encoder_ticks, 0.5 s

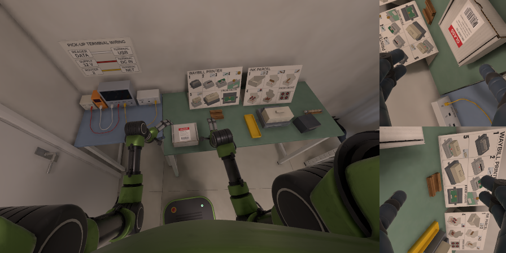R joints -7 -14 119 -2 -87 7, 515 -188 221, 85 -1 -53, 53 -1 85, 99, tips 0 -59 145, 12 57 147, -12 58 147. L joints -5 0 106 11 -96 -46, 540 73 219, 49 -65 -58, -35 46 -82, 100, tips 0 60 146, 12 -58 147, -12 -58 147. Torso joints 831. Base. Camera 100 -9 972, 51 -7 -86, -13 -99 0
1971,1883,3402,2025,1063,2130,99,0,-59,145,12,57,147,-12,58,147,1987,2043,3259,2171,959,1529,100,0,60,146,12,-58,147,-12,-58,147,831,0,0,2048

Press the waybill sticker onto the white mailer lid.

1970,1884,3401,2024,1063,2131,100,0,-59,145,12,58,147,-12,58,147,2002,2035,3279,2168,951,1548,101,0,60,146,12,-58,147,-12,-58,147,831,0,0,2048
